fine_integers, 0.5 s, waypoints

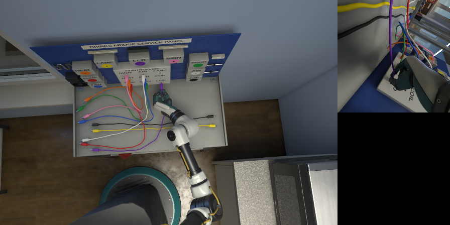R 536 -358 83, 92 -27 -29, 25 96 -12, 0, tips 15 40 123, 17 54 124, 6 44 71, -10 40 63, -21 40 57. Base. Camera 236 -290 1270, 17 -6 -98, -32 -95 0
53595,-35794,8293,1505,18687,-2885,0,1527,4016,12299,1688,5419,12398,632,4361,7091,-984,4043,6315,-2128,3958,5723,0,0,0

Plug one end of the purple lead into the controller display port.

54012,-35676,8624,1504,18685,-2886,16,1553,4399,12211,1698,5098,12348,638,4375,6538,-980,4039,5893,-2085,4006,5331,4,-25,-4
